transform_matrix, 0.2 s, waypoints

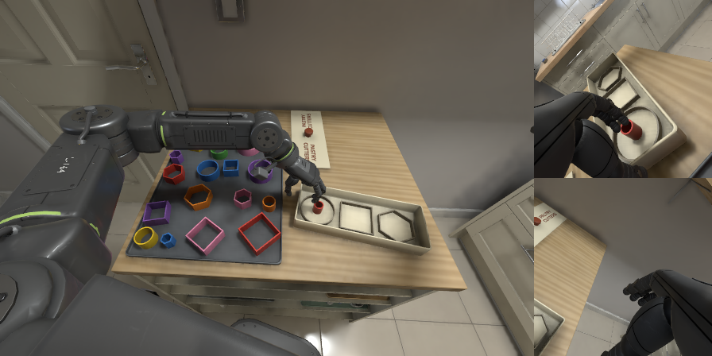R 466 -295 321, 0 0 -100, 100 0 0, 81, tips 13 -10 103, 18 89 104, 3 90 105, -11 90 102, -24 88 86. L 452 38 76, -2 -1 -100, -9 100 -1, 51, tips 12 -8 105, 20 -71 105, 5 -71 105, -8 -34 55, -18 -33 50. Base. Head 18 51. Camera 126 23 529, 60 20 -77, 32 -95 0
right matrix: -0.001 1.000 -0.003 0.466 1.000 0.001 0.003 -0.295 0.003 -0.003 -1.000 0.321; gripper: 0.081; thumb: 0.013 -0.010 0.103; index: 0.018 0.089 0.104; middle: 0.003 0.090 0.105; ring: -0.011 0.090 0.102; little: -0.024 0.088 0.086
left matrix: -0.996 -0.093 -0.015 0.452 -0.093 0.996 -0.007 0.038 0.016 -0.006 -1.000 0.076; gripper: 0.051; thumb: 0.012 -0.008 0.105; index: 0.020 -0.071 0.105; middle: 0.005 -0.071 0.105; ring: -0.008 -0.034 0.055; little: -0.018 -0.033 0.050
base: 0.000 0.000 0.000
head: 0.321 0.883

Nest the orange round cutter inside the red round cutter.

right matrix: 0.000 1.000 -0.002 0.466 1.000 0.000 0.001 -0.294 0.001 -0.002 -1.000 0.321
left matrix: -0.994 -0.110 -0.008 0.439 -0.110 0.994 -0.005 0.099 0.008 -0.004 -1.000 0.074; thumb: 0.012 -0.007 0.105
